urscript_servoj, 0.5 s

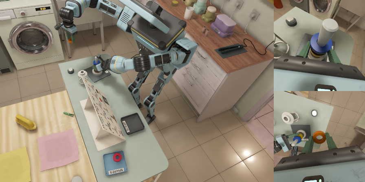R joints -30 121 65 89 107 -95 -161, 515 -412 271, 0 0 -100, 14 -99 0, 40. L joints 127 -10 -127 86 -30 3 -45, 423 -240 80, 0 -77 -64, -100 1 -1, 54. Torso joints 415. Base. Camera 1105 722 1241, -50 -38 -78, -71 70 11
servoj([-0.5275, 2.1084, 1.1298, 1.5560, 1.8593, -1.6515, -2.8135]) # right
rq_move(162) # right
servoj([2.2139, -0.1815, -2.2177, 1.5036, -0.5309, 0.0568, -0.7933]) # left
rq_move(129) # left
set_torso([0.415])
set_base([0.000, 0.000, 0.0000])

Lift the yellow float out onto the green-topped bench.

servoj([-0.5271, 2.1078, 1.1298, 1.5569, 1.8593, -1.6518, -2.8131]) # right
rq_move(176) # right
servoj([2.2447, -0.1772, -2.2094, 1.5197, -0.5215, 0.0636, -0.7811]) # left
rq_move(153) # left
set_base([0.000, 0.000, -0.0001])
